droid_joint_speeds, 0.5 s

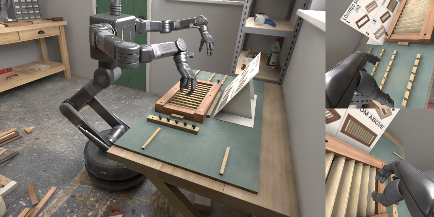R joints 90 44 -88 107 -130 102 -91, 514 -252 894, -11 -15 -98, 84 -55 -1, 30, tips 15 24 124, 24 69 125, 6 69 126, -10 41 66, -21 39 59. L joints 82 62 -64 83 101 -72 -31, 547 339 963, 0 -1 -100, -66 75 0, 96, tips 15 12 123, 24 -106 124, 6 -106 125, -10 -40 66, -22 -39 60. Torso joints 241. Base. Camera 642 -1271 1333, -20 86 -47, 97 26 5

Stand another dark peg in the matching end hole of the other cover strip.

[-0.06, 0.56, 0.03, 0.20, 0.03, 0.08, 0.20, 0.69, 0.000, 0.000, 0.000, 0.000, 0.000, 0.000, 0.000, 0.000, 0.000, 0.000, 0.000, 0.000, 0.000, 0.000, 0.000, 0.00, 0.00, 0.00, 0.00, 0.00, 0.00, 0.00, 0.00, 0.000, 0.000, 0.000, 0.000, 0.000, 0.000, 0.000, 0.000, 0.000, 0.000, 0.000, 0.000, 0.000, 0.000, 0.000, 0.000, 0.000, 0.000, 0.000]
